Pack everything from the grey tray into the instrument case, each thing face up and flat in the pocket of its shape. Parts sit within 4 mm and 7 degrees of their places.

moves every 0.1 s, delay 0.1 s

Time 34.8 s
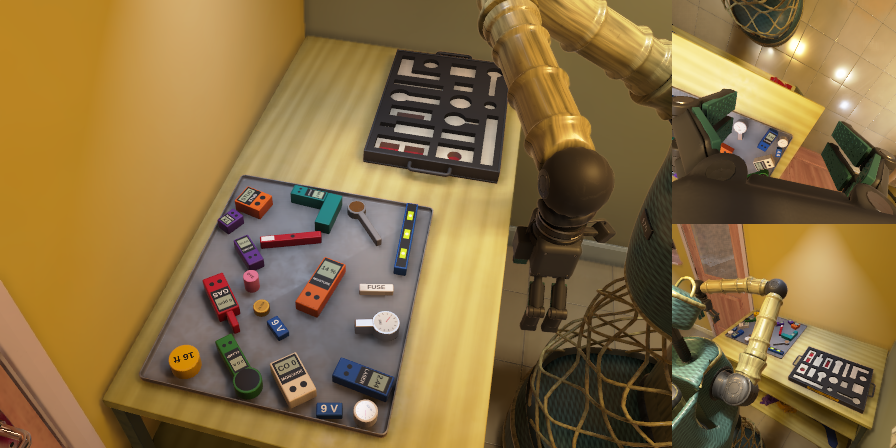C547 R570695389500600500490500401112e568629509

hold
B500500504
B500500513
B500500526
R500500498 B500500538
R501500498 B500500550
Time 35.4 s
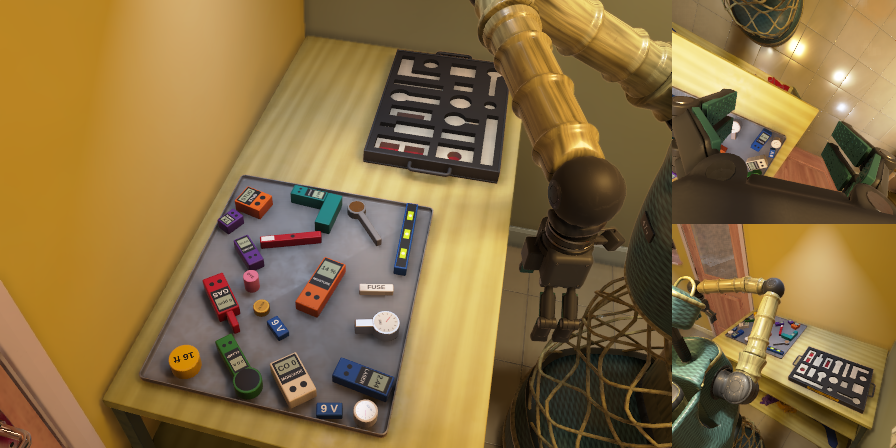C547 R573695383500600500495500400112e565629504

B500500559
R501500499 B500500567
B500500573
B500500575
B500500577
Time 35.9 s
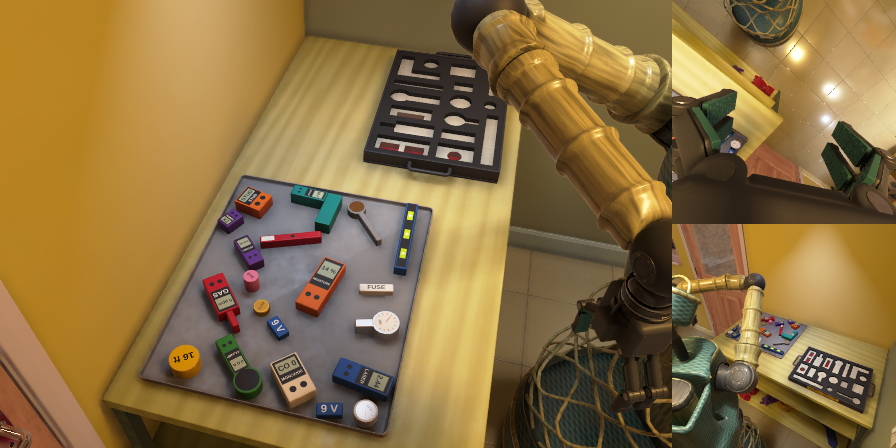C547 R592695356500600500519500402112e555629473

B500500576
B500500572
B500500566
B500500557
B500500548
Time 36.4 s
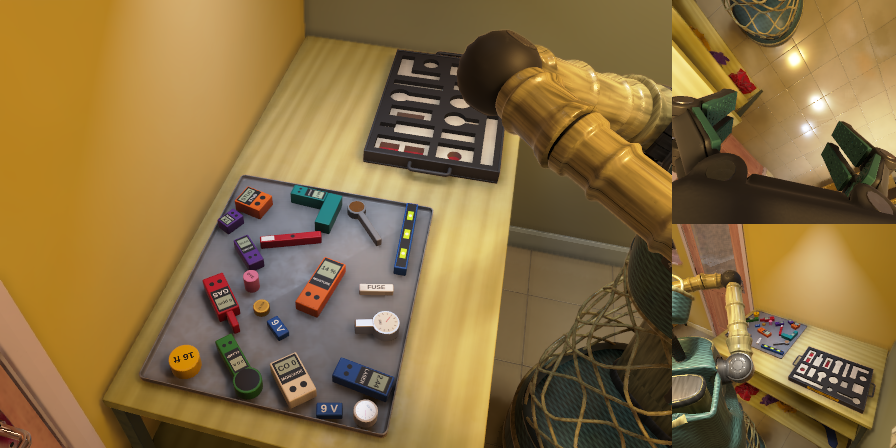C547 R619695332500600501545500411112e553629435

B500500536
B500500524
R499500501 B500500511
R498500501 B506500495
B518500477
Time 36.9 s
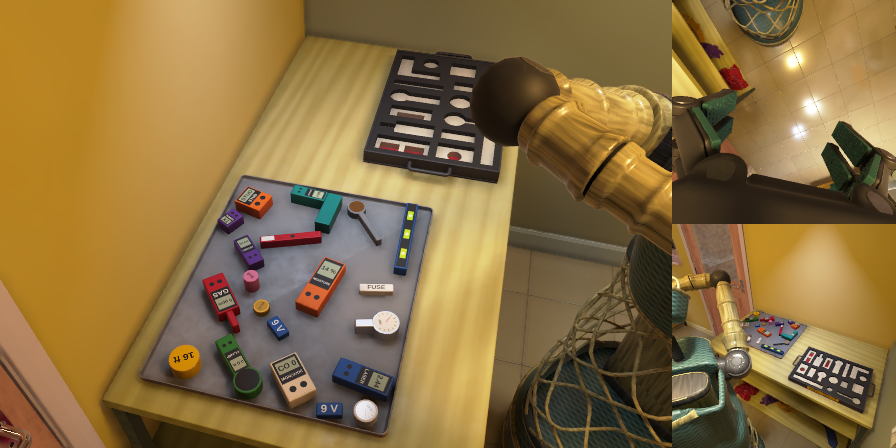C547 R630695326500600500553500415112e555629419

R497500500 B531499460
R496501500 B542498446
R497500501 B548497439
B550497437
B547497442
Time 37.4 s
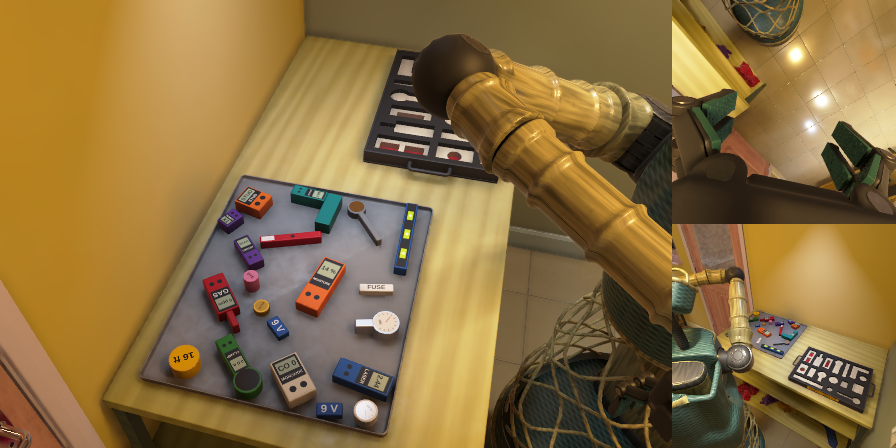C547 R591695330500600500537500407112e537629433

B540498452
B528499466
B514500483
R504499499
R504499498
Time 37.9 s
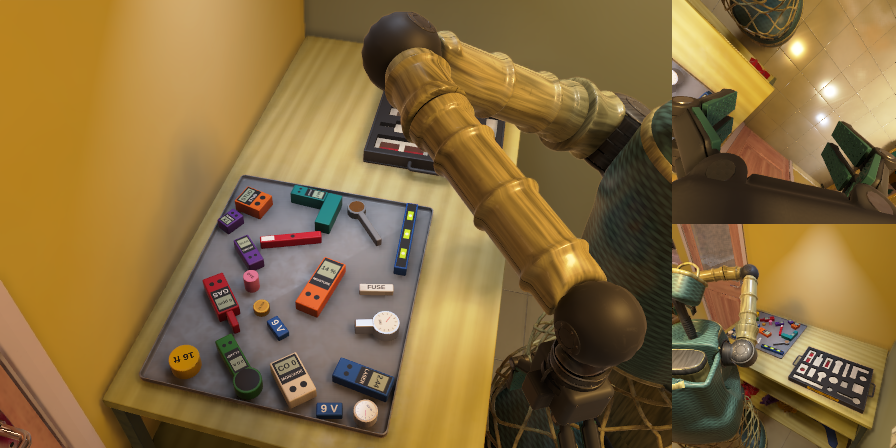C547 R563695337501600500525500403112e521629449

R501500499
hold
hold
hold
hold
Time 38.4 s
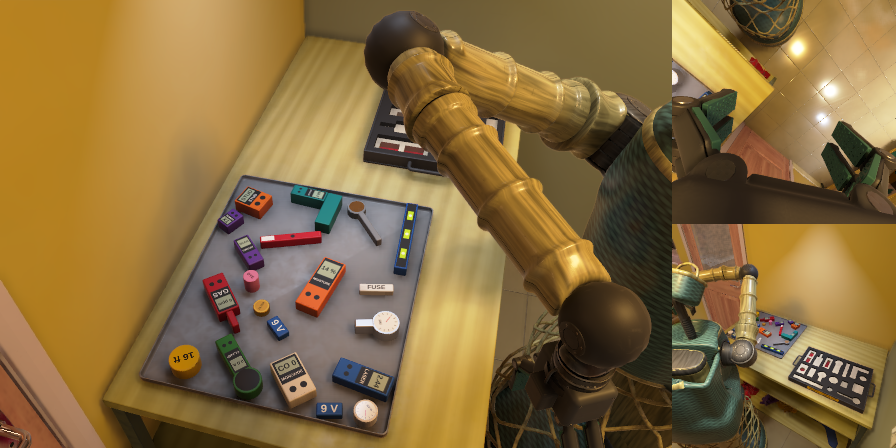C547 R564695337500600500525500403112e521629448

hold
R495500505
R489500511500500500460
R478500520500503500460
R468500529500506500460
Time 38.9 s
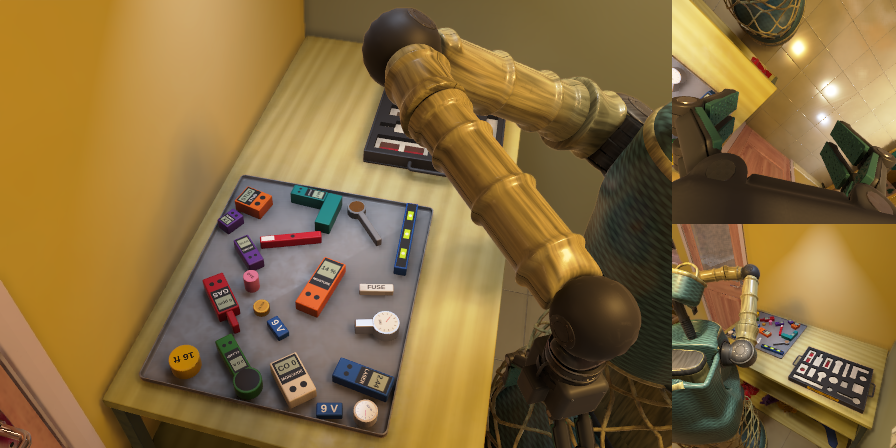C547 R561695340500600500524500403102e520630451

R462499535500510500460
R460499537500514500473
R460499537500515500500
R459500537501516500500
R460500537501516500500
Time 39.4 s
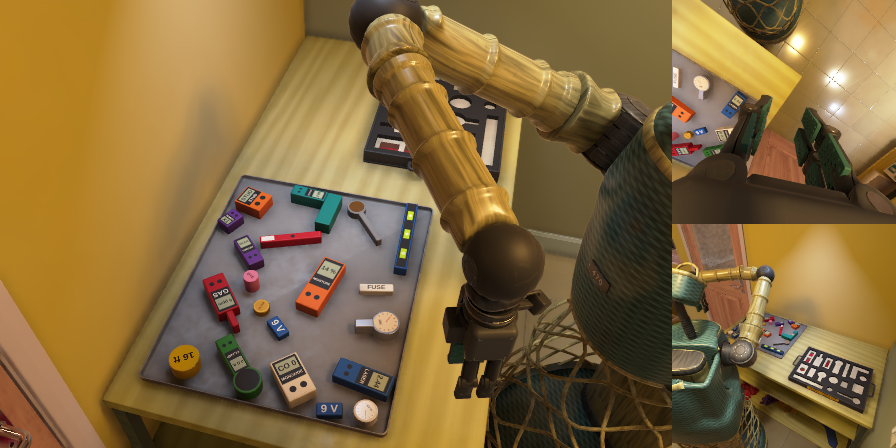C547 R540695359501600500502500400042e515631474

R460500537500516500500
R459499537500516501500
R459499538501516501500
R460499537501515500500
R459500537500515500500
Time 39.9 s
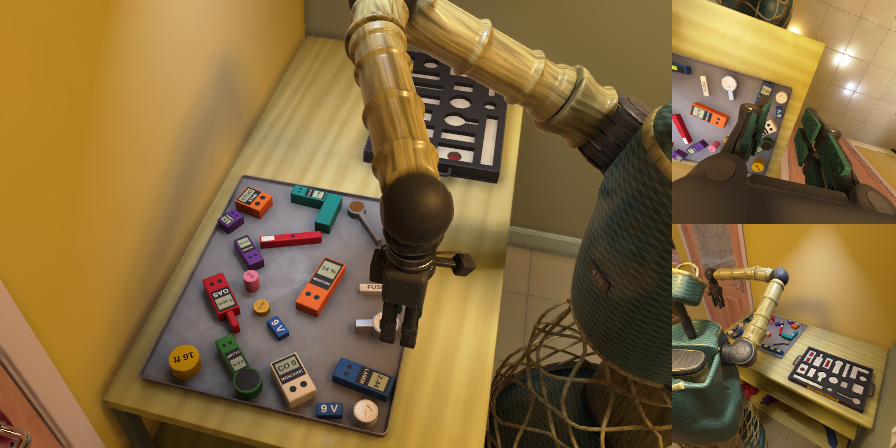C547 R518695379500600500472500404042e515633497

R459500537500516501500
R459500537500516501500
R460500536501516500500
R460501536501516500500
R460506536500516501500
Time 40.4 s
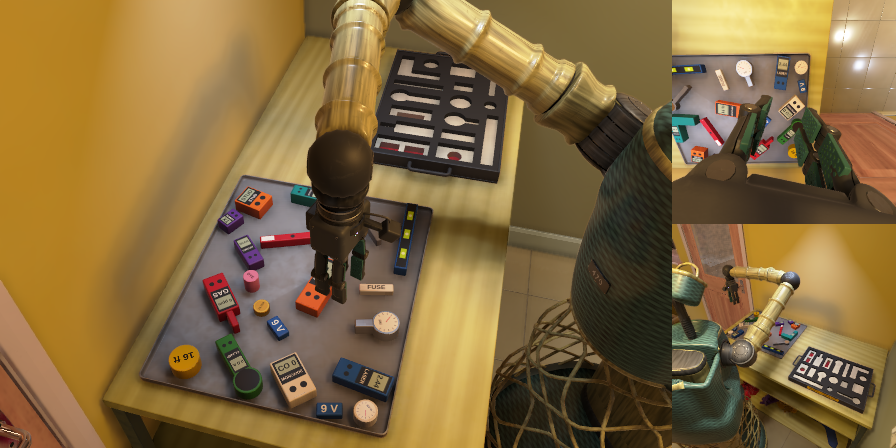C547 R495696399501600500445500416042e518636516

R461512536500516501500
R464522533500516500500
R467531529501515500500
R472540524501513501500e496522514
R478544520500511501500
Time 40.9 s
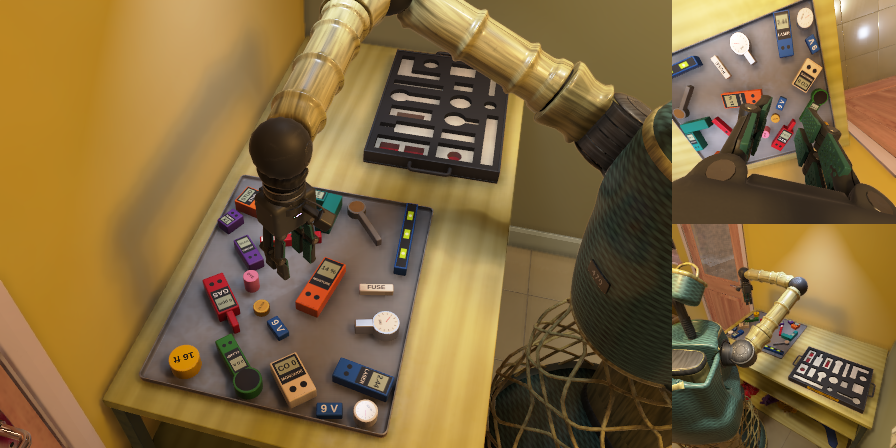C547 R476707417501600500423501436042e519643528

R483549516500508501500
R487551512500504501500
R491553507
R494552505
R496547504
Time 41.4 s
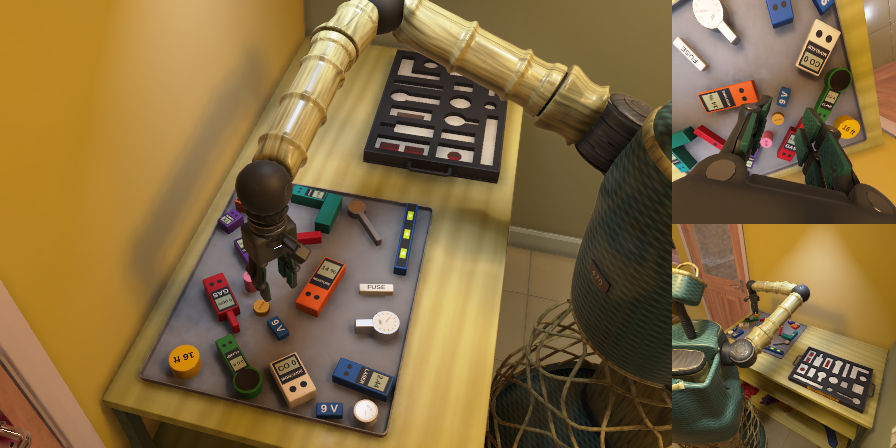C547 R468734424500600500417500444042e516655532

R498541503
R499533501500500500500
R499525500
R500517499
R500510499
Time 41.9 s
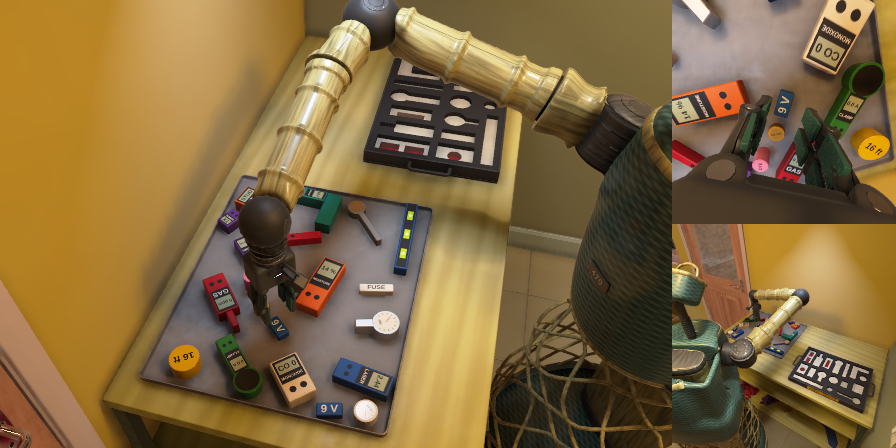C547 R467753425500600500417500444042e513663531

R501504500
R501501500
hold
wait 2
R500505499
R501512499
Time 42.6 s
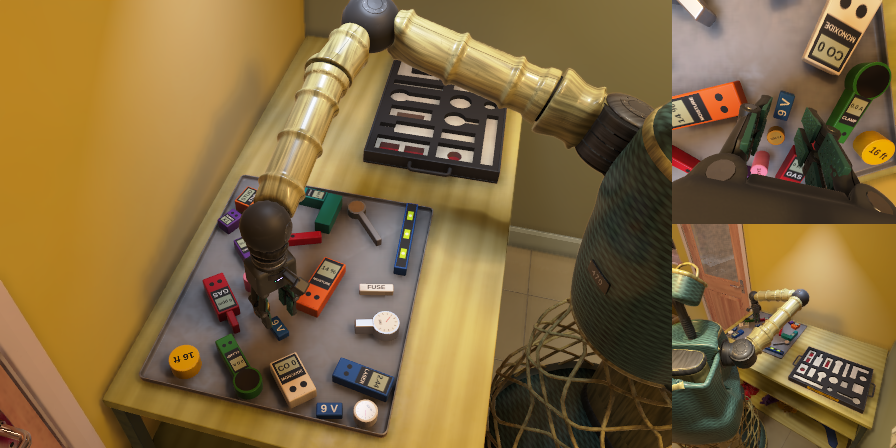C547 R467755425500600500417500444042e513665531

R501518499e496512497
R500520499
R500519500500499500500
R501515500
R501510499
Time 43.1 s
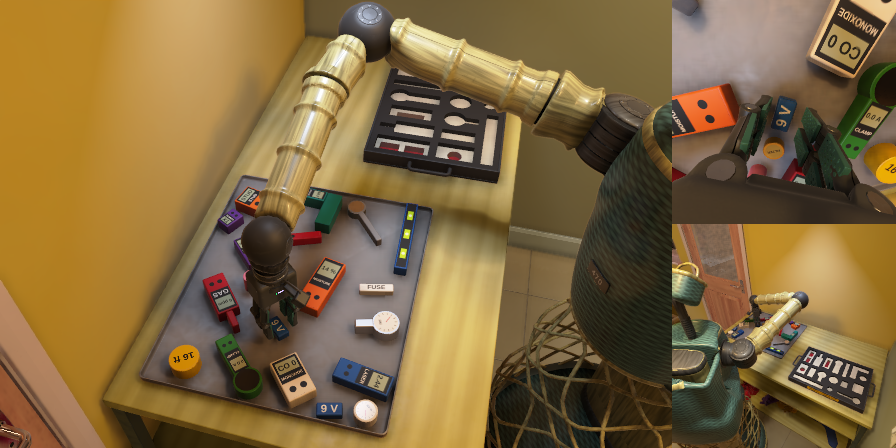C547 R467765425500600500418500443042e511669530

R500505499
hold
hold
R501500500500500500481
hold
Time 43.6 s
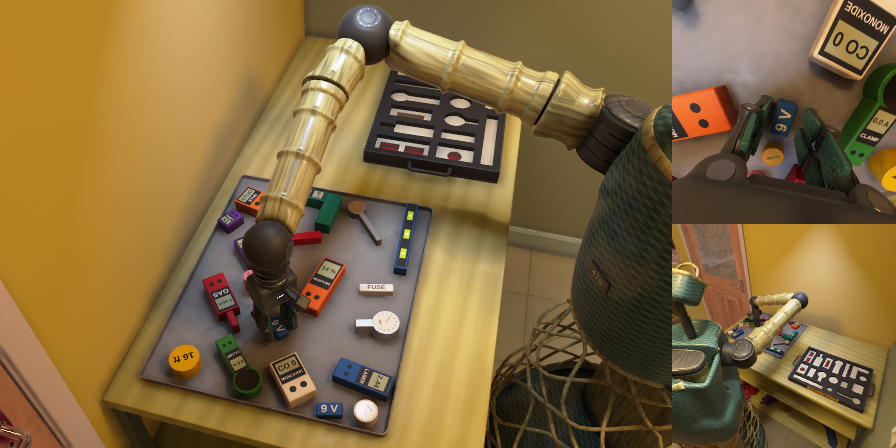C547 R467767425500600500418500443042e511671530

hold
R500499500500500500496
R500498500
R500493499500500500495
R501485500
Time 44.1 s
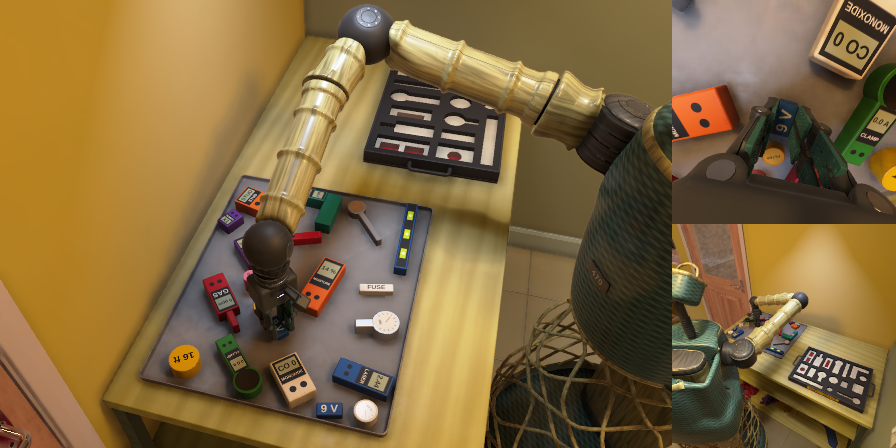C547 R467767425500600500418500443025e511671530

R503471504
R507461511
R515462523500499500500
R522470535500497499500
R526480543501495499500
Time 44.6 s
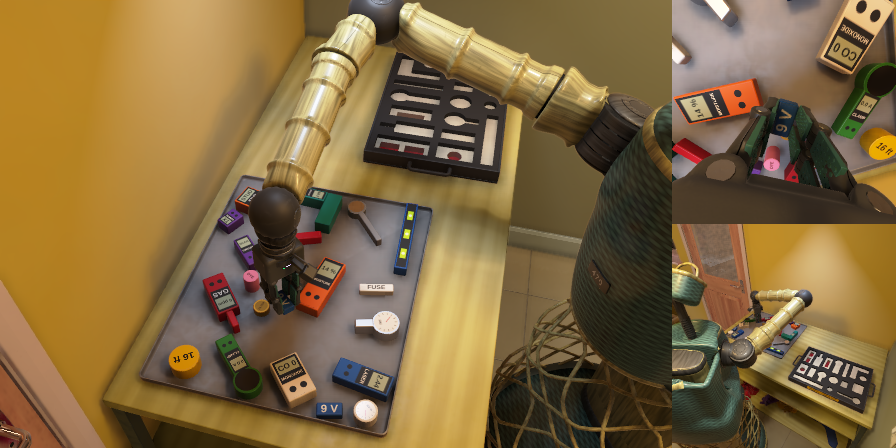C547 R472751432500600500419500442025e516663537

R527488546501493499500
R528494546501492499500e531508548
R529496547500492499500
R529499548500491499500
R529500548501491500500
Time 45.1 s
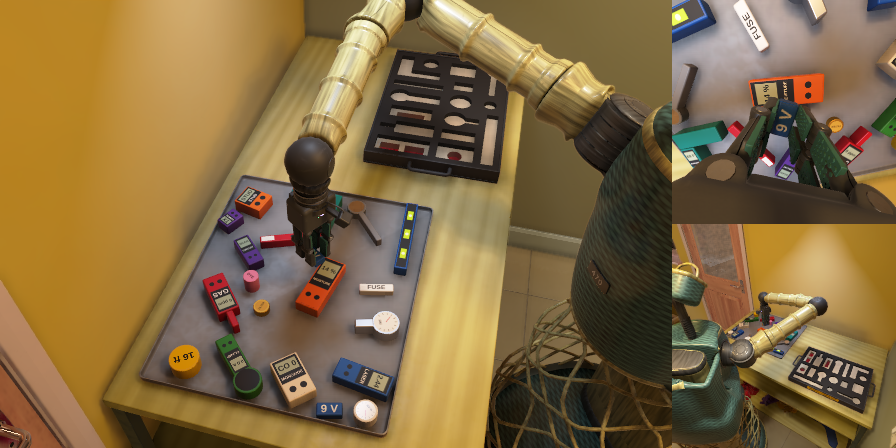C547 R486745457500600499427500432025e532665562

R530501548501492500500
R529500547501492499500
R529501548501491499500
R529501548501491499500
R529501548501491499500
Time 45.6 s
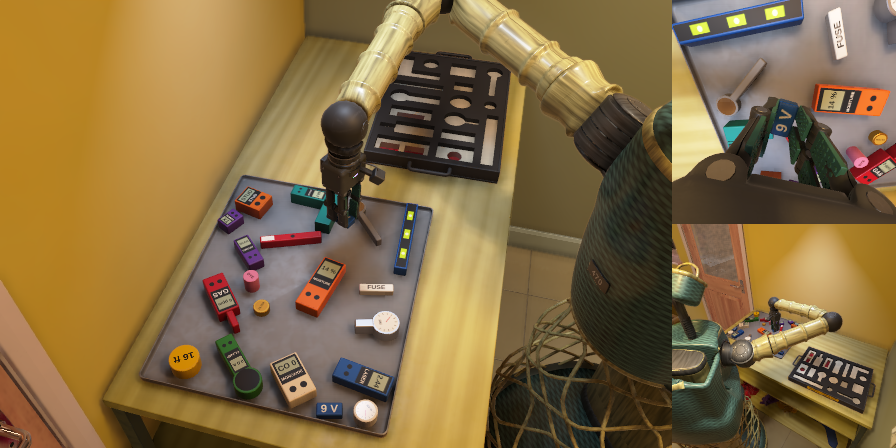C547 R501746483500600500439500421025e556674586

R529500547501491500500
R529501547501492500500
R529500548501492499500
R529500548501491499500
R529501548501491499500
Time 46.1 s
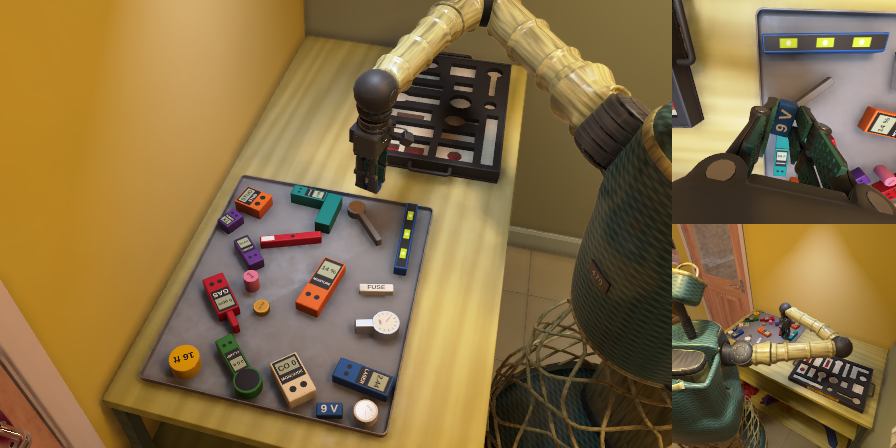C547 R517745508500600500453500412025e586692603

R530501547501491499500e561539512
R529501548501491500500e560537506
R529501548501492500500e561536503
R529503548501492499500
R529505547501492499500
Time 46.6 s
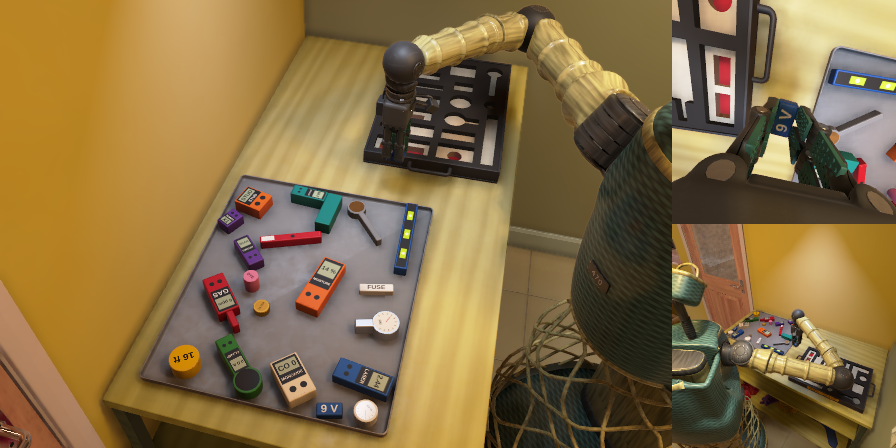C547 R532746534500600499467499406025e619714609

R528507545501493499500
R525510540501495500500e551511493
R520514534e547491496
R514517524e535483498
R508518513e522487499
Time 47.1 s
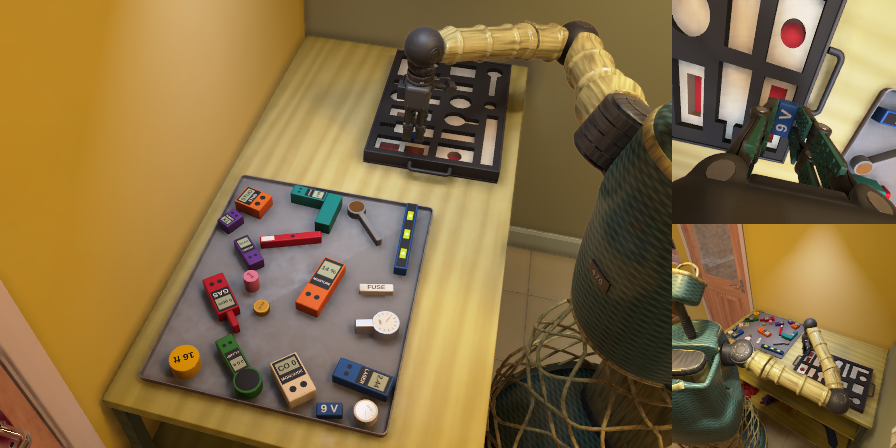C547 R545751555500600499476499403025e648723606

R503515506e511495499
R501510502e504500499
Re500501499
R500501499
hold
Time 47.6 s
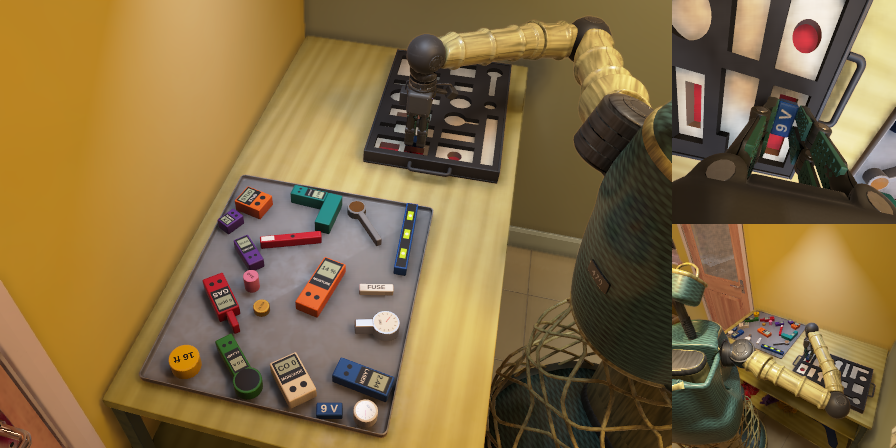C547 R546757558500600500476500403025e654720606

hold
hold
hold
R500499499
R500498499
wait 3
R500501499
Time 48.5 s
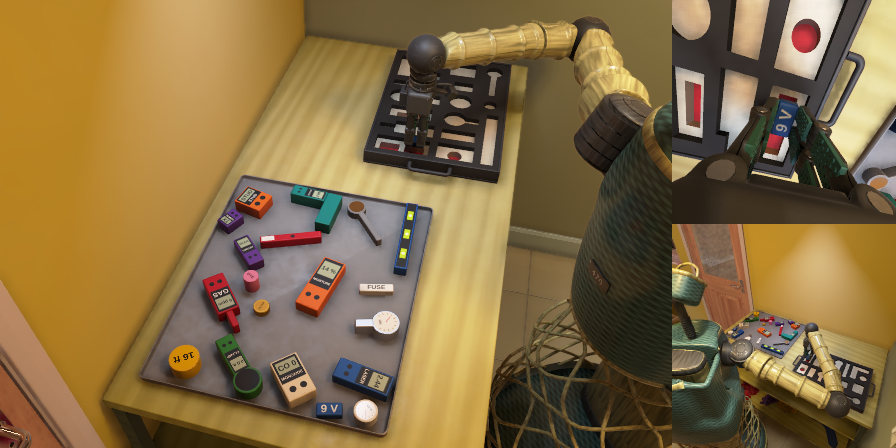C547 R546757557500600500476500403025e654720606

R500503499500499499500
R500504499
R500505499
R500505500
R500504500
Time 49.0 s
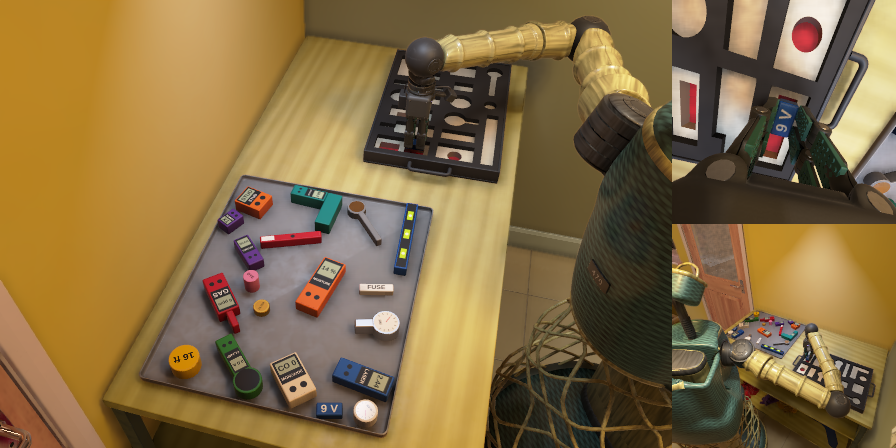C547 R546759557501600500477500403025e654719606

R500504499
R500505499
R500505500
R500504500
R500504499
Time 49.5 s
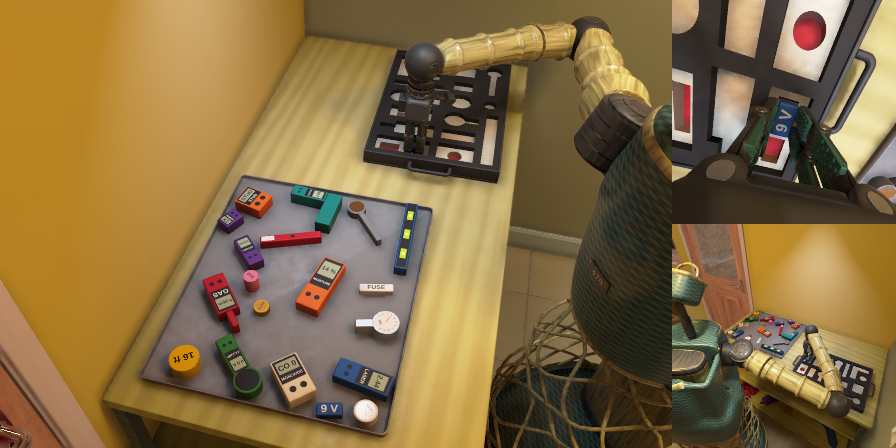C547 R546762557501600500477500403025e654719606

R500505499
R500505499
R501504500
R501503500
hold
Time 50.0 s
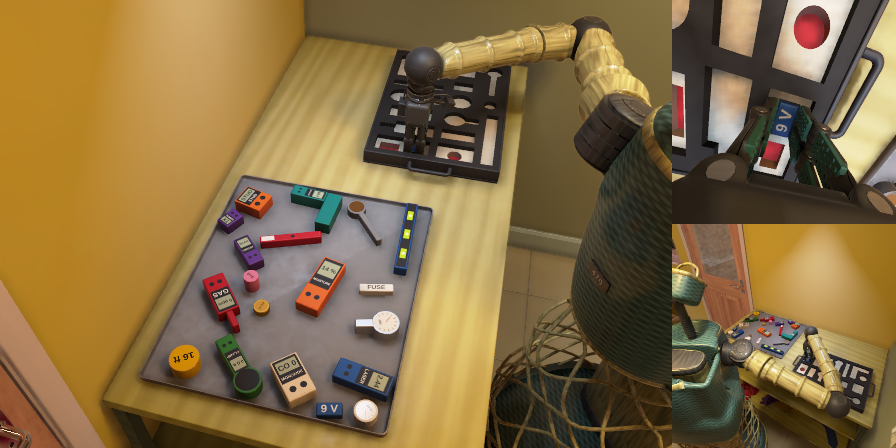C547 R546765557501600500477500403025e655719606

hold
hold
R500499499500500500510
R500500499500500500503
R500496499
R500489500
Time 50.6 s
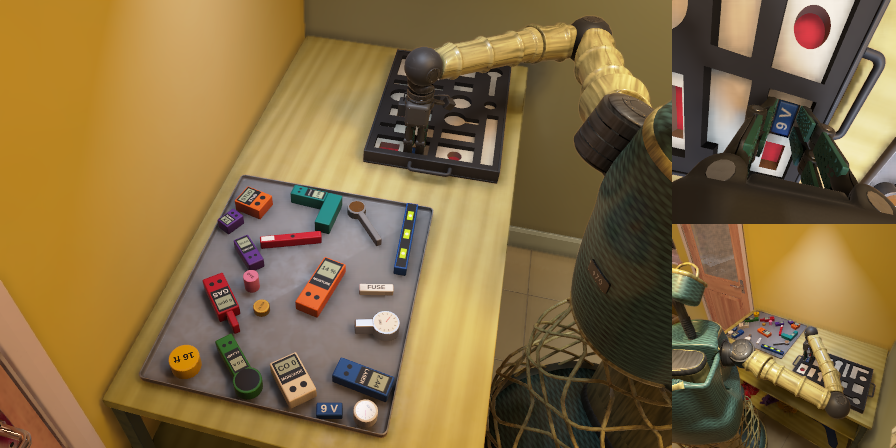C547 R546765557501600500477500403028e655719606

R496480495
R490471487
R481470476500501500540
R472477466500501500540
R468486459500502500540
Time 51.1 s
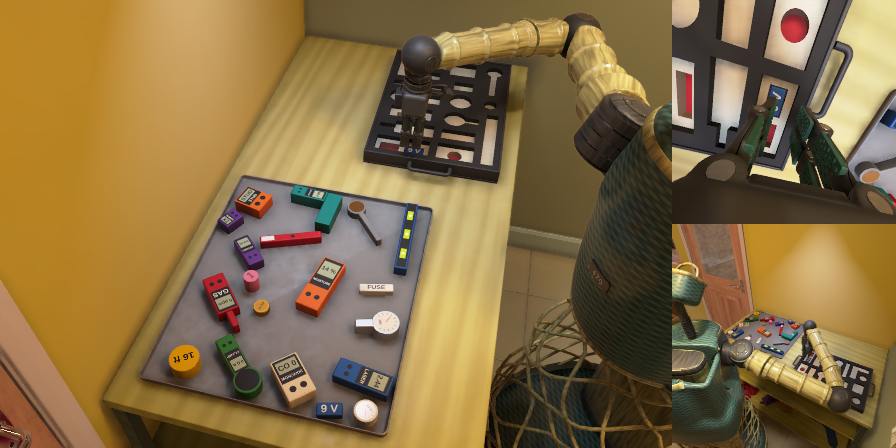C547 R542754552501600500476500403030e646717608

R466492457500503500527
R466494457500503500500
R465497456500503500500
R465499456500504500500
R465499456499504501500
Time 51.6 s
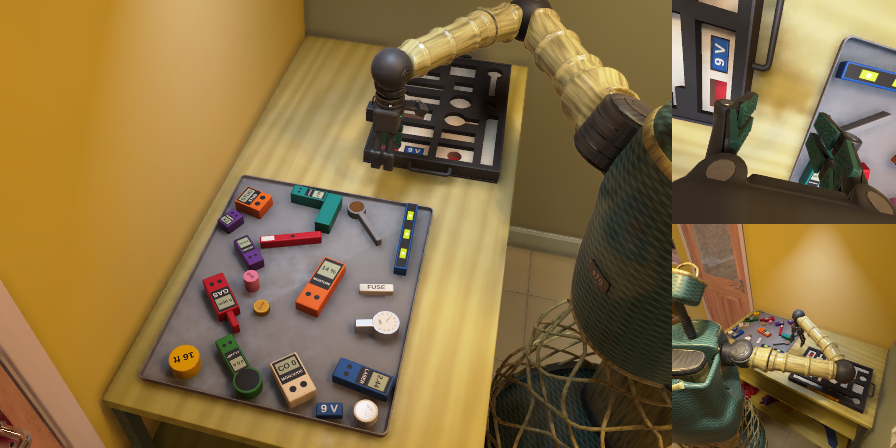C547 R524749530501600501472501404074e612704609

R465499456499503501500
R466499456499503501500
R465499456499504501500
R465500456499504501500
R466500456500503500500
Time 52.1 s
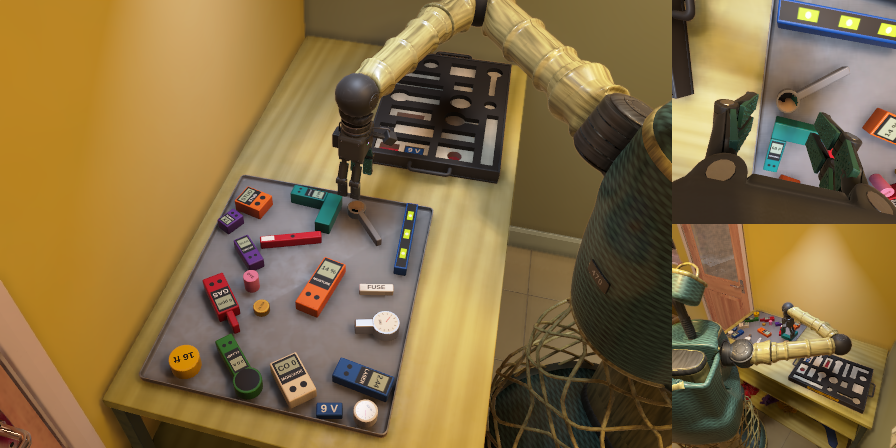C547 R505749506501600500465501406074e579689600

R466499457500503501500
R465499456499503501500e452486469
R465500456499504501500e454487467
R465500456499504501500e455488463
R465499457500503501500
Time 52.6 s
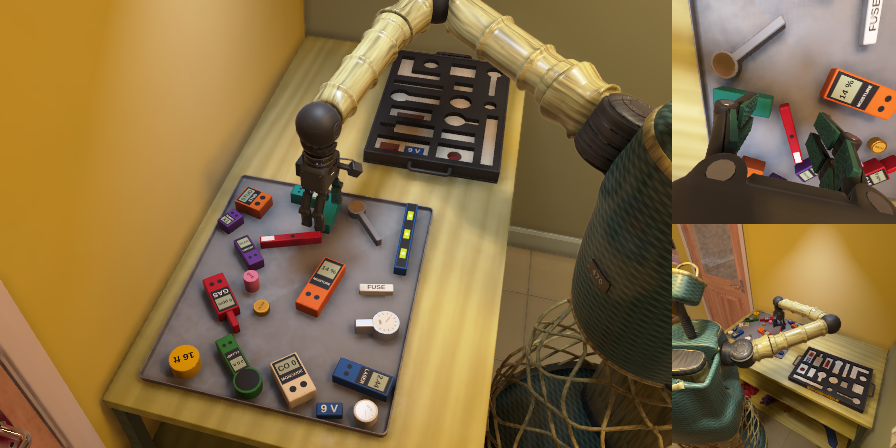C547 R487749483501600500459501409074e550678583

R466500457500503501500
R465500457499504501500
R465499457499504501500
R465499457500503501500
R465500457500503501500
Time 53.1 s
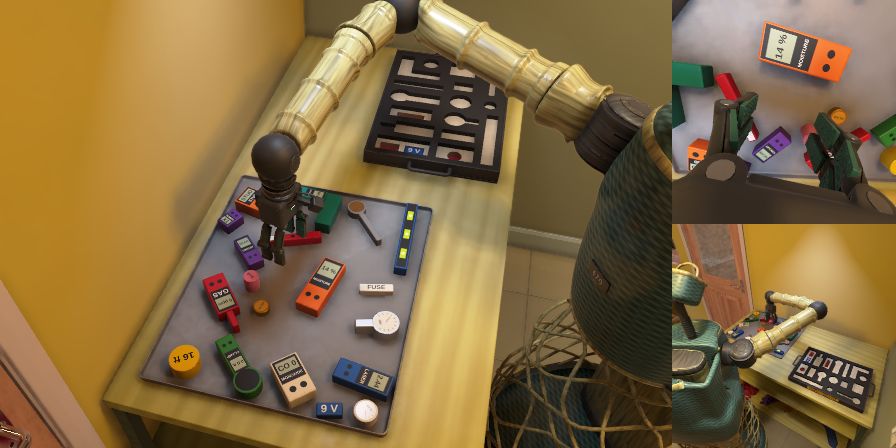C547 R468749459501600500453501412074e529672561

R465500456499503501500
R465500457499504501500e473503455
R465500457500504501500
R465500458500503501500
R465500457500503501500
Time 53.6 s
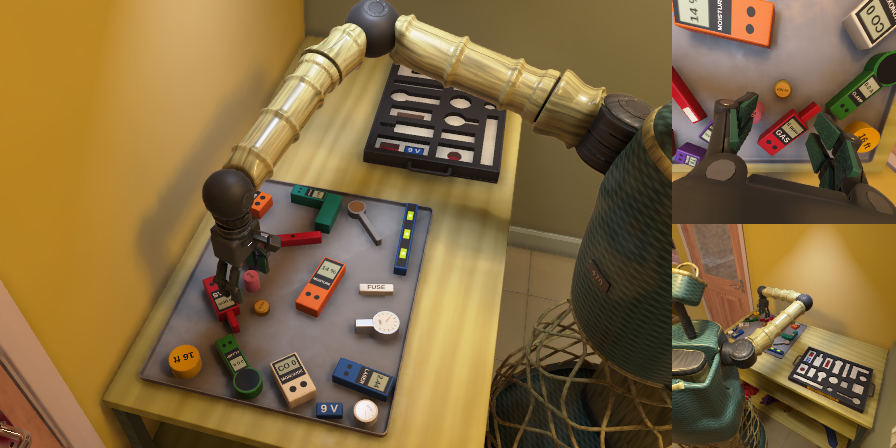C547 R449749436501600500447501415074e513671535

R465502458500504501500
R465505458499503501500
R468508462499502501500
R472510467500502502500
R478512474
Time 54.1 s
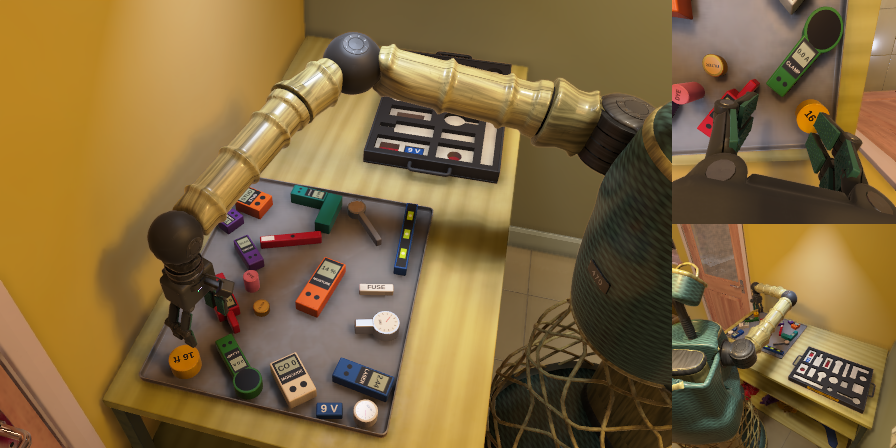C547 R431751413502600500443501418074e503674507

R484516482
R490516491
R496512498
R498506501
R499502501
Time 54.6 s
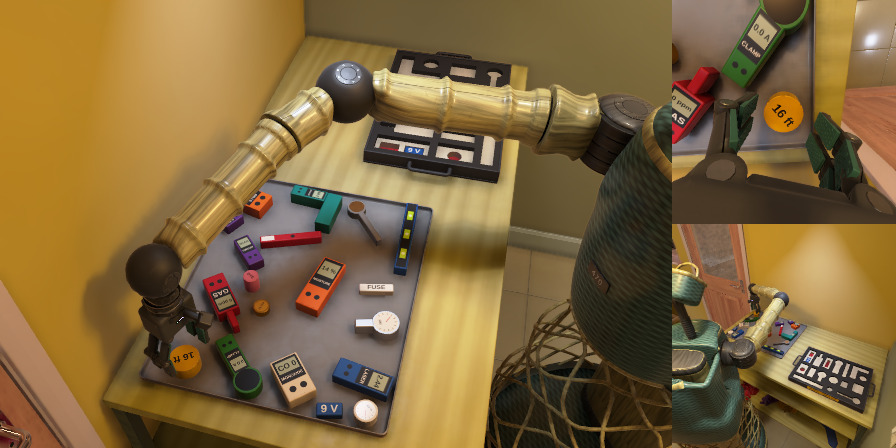C547 R424759404501600500442501419074e501679494

R500501500500500500500
hold
hold
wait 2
R501499500
R501499501
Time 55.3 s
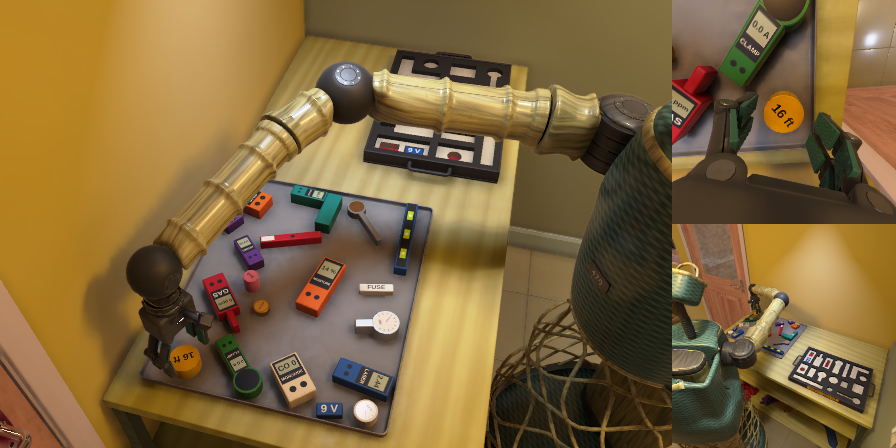C547 R424760404501600500442501419074e500680494

hold
R500500500
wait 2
R500503499
R500507499
R500512499
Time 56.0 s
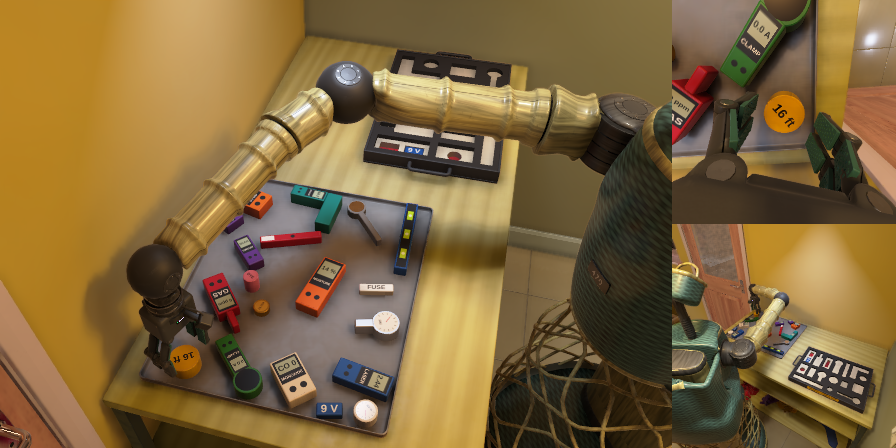C547 R424760404500600500442501419074e500680494

R500514500
R501513500
R501510499
R500506499
R500503500
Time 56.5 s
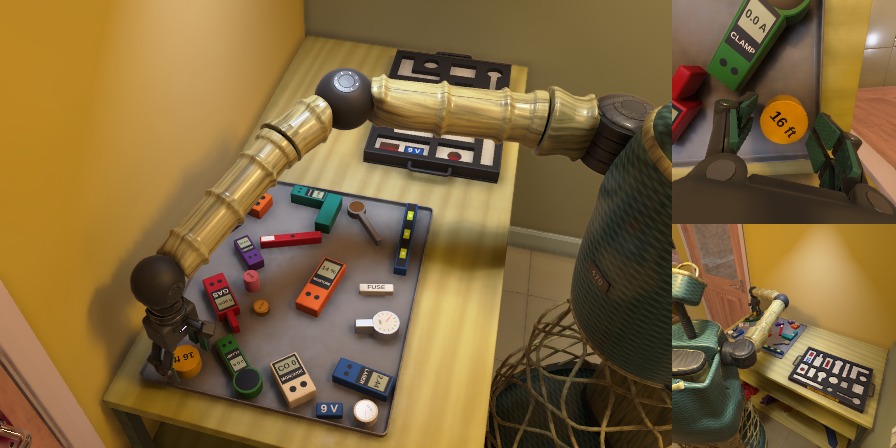C547 R424766404501600500442501419074e500683494

R500501500
R501500500500500500479
hold
hold
hold
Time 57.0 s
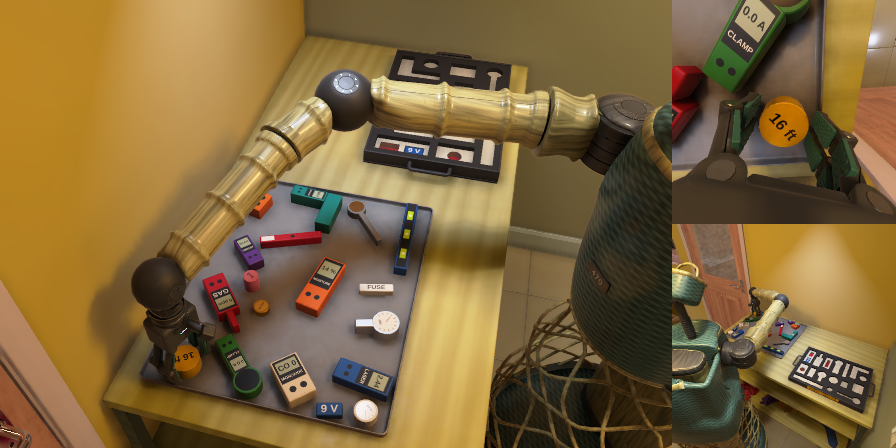C547 R424767404501600500442501419058e500684494

R500499500
R500492500
R500483500500500500495
R503469504
R508460511
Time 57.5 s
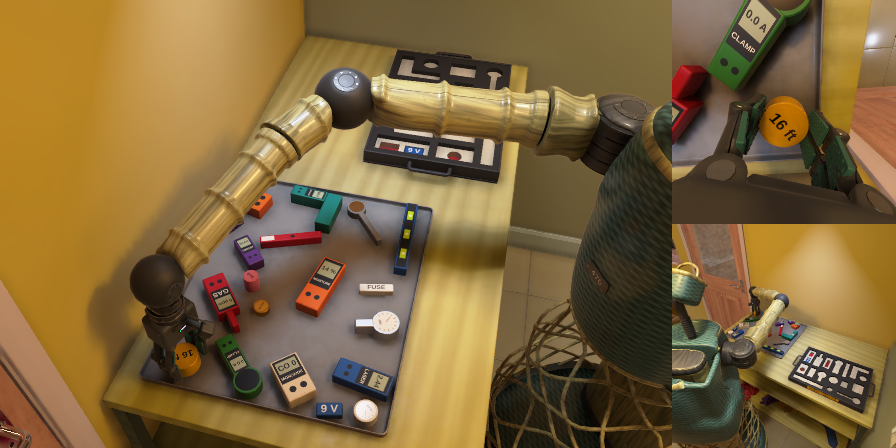C547 R424764404501600500442501419056e500682494

R515461525
R522469537
R526479545
R528487548
R529493548e519498555
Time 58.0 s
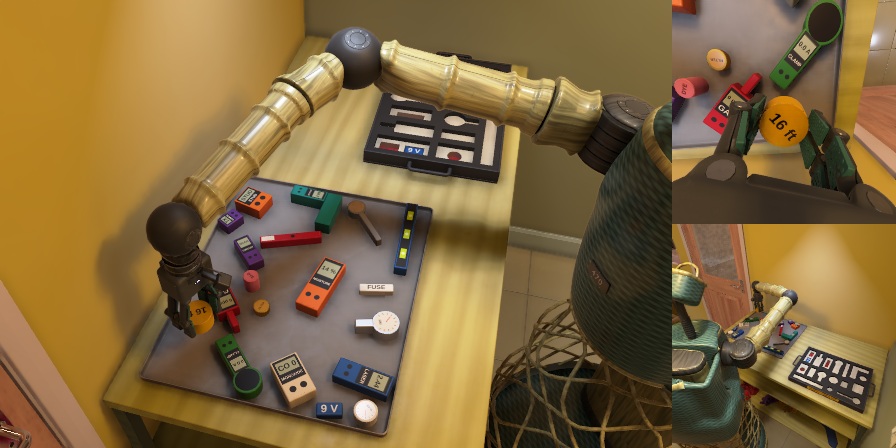C547 R433747419500600500442500419056e505671514

R529496549
R529499550
R529499549
R530500549
R530500549
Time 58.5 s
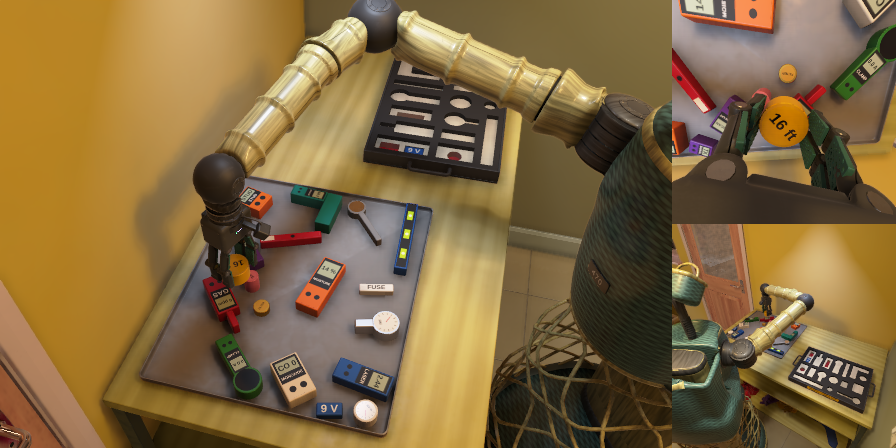C547 R448745445500600500442500419056e517670542

R529500549
R529500549
R529501549
R530500549
R530500549
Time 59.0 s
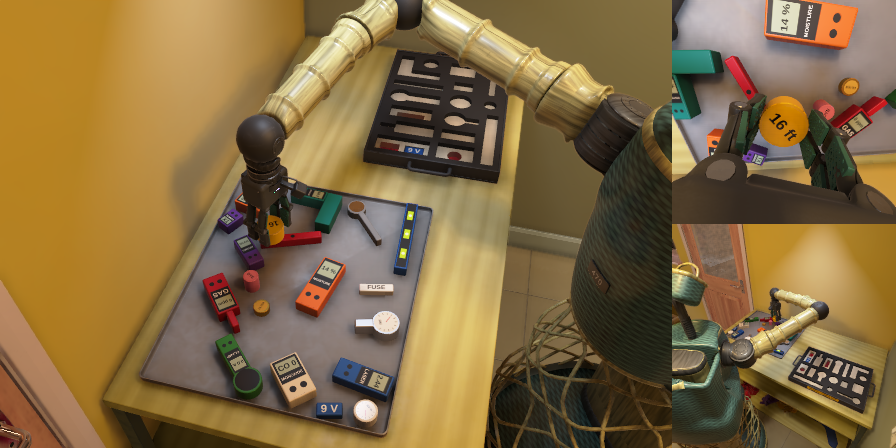C547 R463745472500600500442500419056e535672568

R529500549e541517539
R529500549
R530500550
R530500549
R529500548501499499500
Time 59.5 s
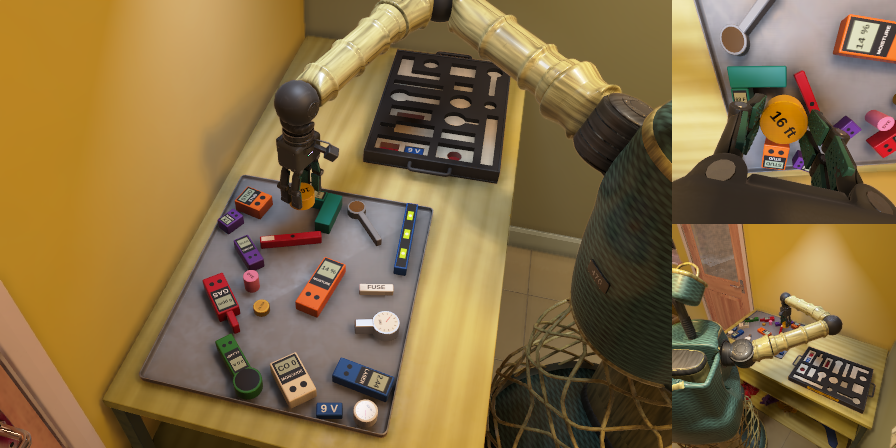C547 R479745499500600500442500419056e558680589

R525500543
R522500538
R519500530
R515500524
R510500516
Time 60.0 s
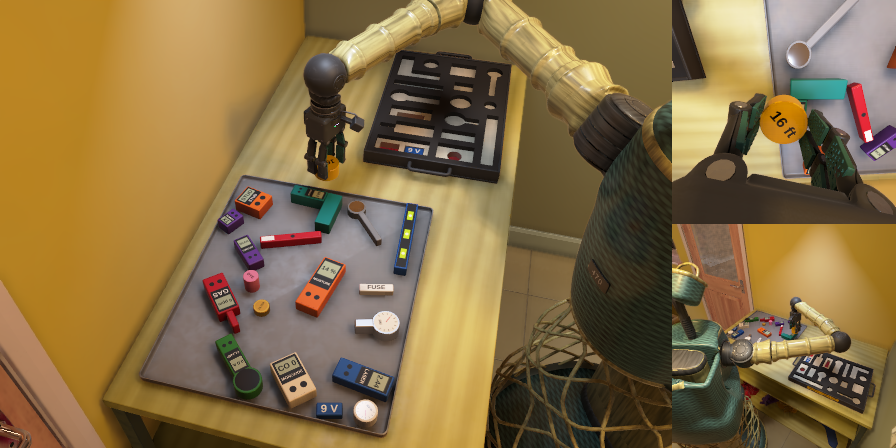C547 R492745520501600500443500418056e580689601

R506499509
R502499503
R501499500
hold
hold
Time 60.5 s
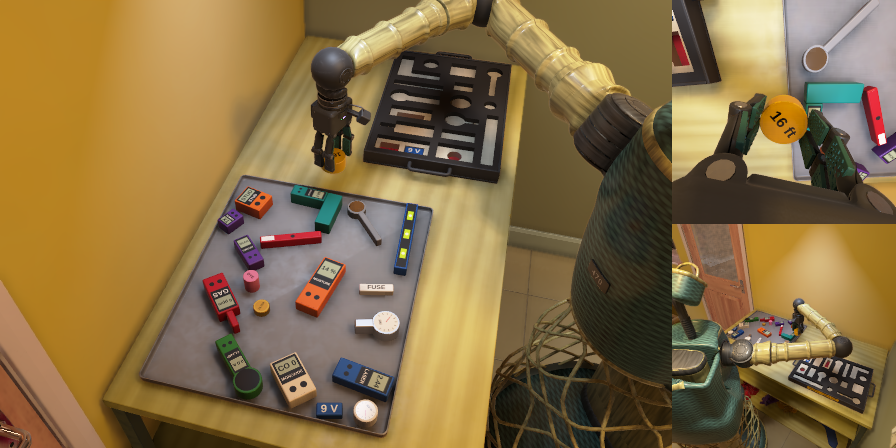C547 R494745525501600501443501418056e585692603

hold
hold
R500499499
R500499498
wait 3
B500500497
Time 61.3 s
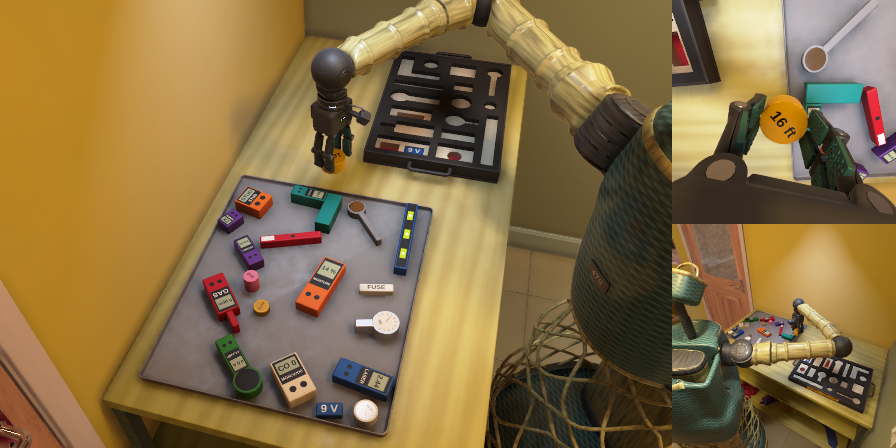C547 R494745525501600500443501418056e585692603

B500500488
B500500475
R502499501 B500500462
B500500450
R501498501 B500500441
